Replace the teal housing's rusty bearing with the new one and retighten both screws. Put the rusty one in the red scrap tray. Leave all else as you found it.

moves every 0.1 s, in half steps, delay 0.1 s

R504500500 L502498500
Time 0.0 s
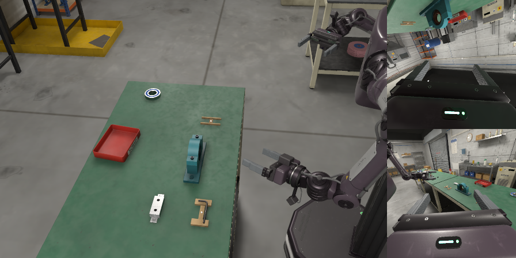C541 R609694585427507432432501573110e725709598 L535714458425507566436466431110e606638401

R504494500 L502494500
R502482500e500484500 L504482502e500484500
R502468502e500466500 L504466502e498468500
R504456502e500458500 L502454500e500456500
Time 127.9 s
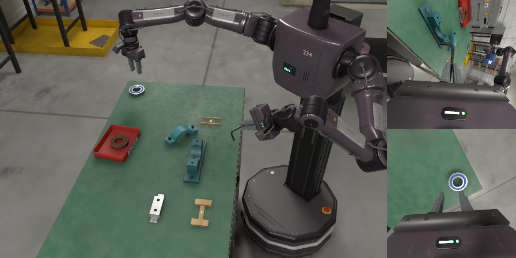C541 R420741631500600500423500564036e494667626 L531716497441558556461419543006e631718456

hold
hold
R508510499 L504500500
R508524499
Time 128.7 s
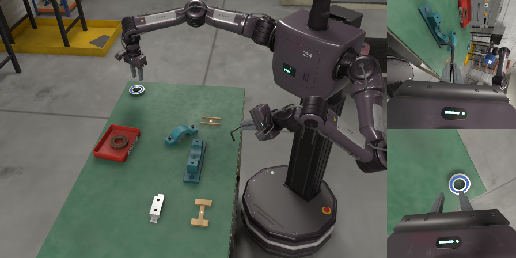C541 R421752631500600500423500564036e495670630 L531716497441558556461419543006e631718456

R508560499e496538500
R506556501
R506548501
R506538499
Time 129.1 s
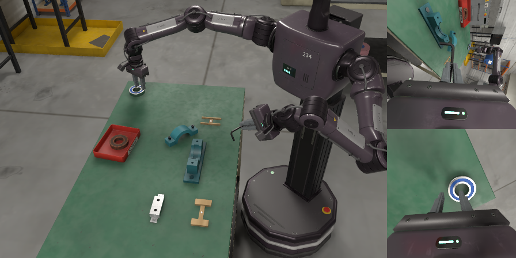C541 R422766632500600500423500564036e495677632 L531716497441558556461419543006e631718456

R506530499
R504524500
R504516500
R504510500500500500464
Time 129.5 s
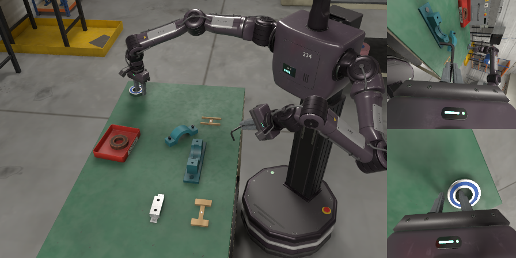C541 R422773632500600500423500564036e495681632 L531716497441558556461419543006e631718456

hold
hold
hold
hold
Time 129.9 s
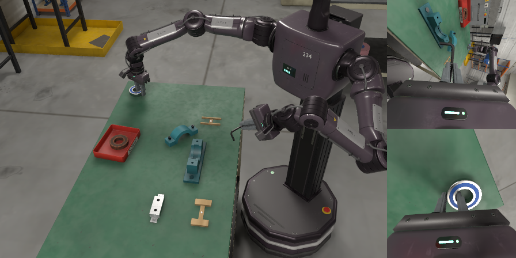C541 R422774632500600500423500564022e494682631 L531716497441558556461419543006e631718456

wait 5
R504496500
hold
hold
R504486500
R504474500
R501458492498504504500
